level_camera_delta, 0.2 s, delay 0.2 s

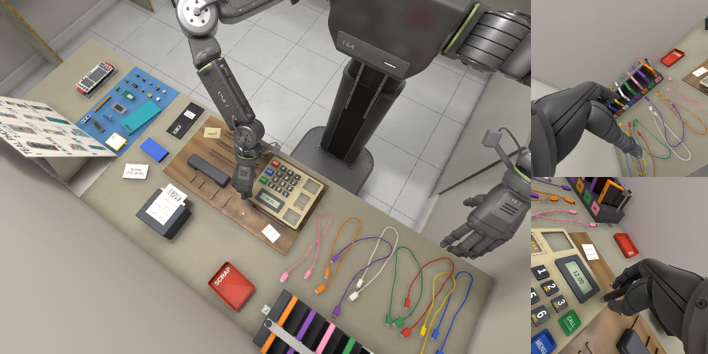R -74 823 277, 0 100 2, -24 2 -97, 19, tips 12 24 105, 20 54 106, 6 55 106, -8 34 55, -18 33 50. L 346 530 106, 0 100 0, 58 0 81, 81, tips 13 10 103, 18 -89 104, 3 -90 105, -11 -90 102, -24 -88 86. Base. Camera 1738, -3 93 36, 100 3 0

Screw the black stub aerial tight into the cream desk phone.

R498499499498461500500t500500500i500500500m500500500r500500499l500500499 L501500499 B500500500
